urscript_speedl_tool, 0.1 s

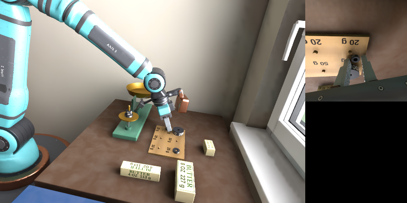R 108 411 703, 36 93 4, -11 0 99, 25. Camera 435, 4 39 92, 100 -9 0

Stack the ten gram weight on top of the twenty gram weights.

speedl(in_tool([0.000, 0.000, 0.000, 0.00, 0.00, 0.00]), a=5)
rq_move(221)
